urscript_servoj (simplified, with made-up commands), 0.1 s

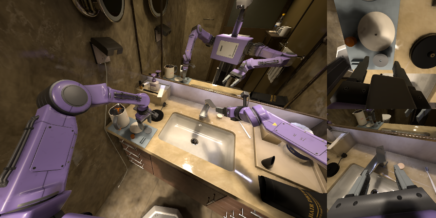R joints 91 69 86 107 46 45 28, 648 -288 1029, 80 19 -57, 23 -97 0, 65. L joints 121 12 24 79 -19 -60 102, 584 189 891, 0 0 -100, 86 -51 0, 66. Torso joints 750. Base. Head 7 43. Camera 133 10 1472, 73 9 -68, 12 -99 0
right: servoj([1.5866, 1.2120, 1.5045, 1.8648, 0.8022, 0.7906, 0.4906])
right: rq_move(80)
left: servoj([2.1153, 0.2115, 0.4142, 1.3748, -0.3285, -1.0458, 1.7796])
left: rq_move(76)
set_torso([0.750])
set_base([0.000, 0.000, 0.0000])
set_head([0.1229, 0.7490])

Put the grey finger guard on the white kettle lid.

right: servoj([1.5864, 1.2114, 1.5044, 1.8635, 0.8031, 0.7900, 0.4900])
left: servoj([2.0876, 0.1894, 0.4095, 1.3776, -0.3417, -1.0046, 1.7854])
set_base([0.000, 0.000, 0.0001])
set_head([0.1202, 0.7488])
